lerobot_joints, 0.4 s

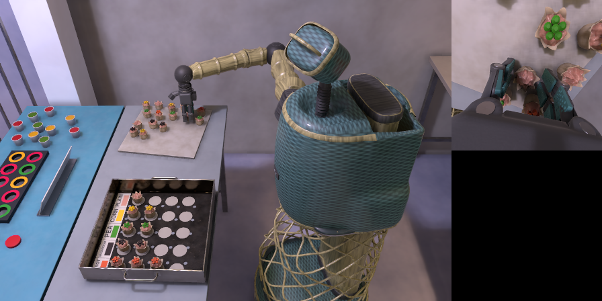R joints 109 102 71 118 87 91 -154, 474 -636 42, 1 0 -100, -17 -99 0, 55. Torso joints 545. Base. Camera 530 1080 1261, -10 -75 -65, -98 18 -5
{"j1.pos": 109.3, "j2.pos": 102.3, "j3.pos": 71.3, "j4.pos": 118.2, "j5.pos": 86.5, "j6.pos": 91.5, "j7.pos": -153.9, "grip.pos": 49, "t1.pos": 545.3, "forward.pos": 0.0, "left.pos": 0.0, "turn_left.pos": 0.0}

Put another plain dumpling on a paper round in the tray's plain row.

{"j1.pos": 109.2, "j2.pos": 102.4, "j3.pos": 71.2, "j4.pos": 118.3, "j5.pos": 86.2, "j6.pos": 91.2, "j7.pos": -153.9, "grip.pos": 49, "t1.pos": 545.2, "forward.pos": 0.0, "left.pos": 0.0, "turn_left.pos": 0.0}
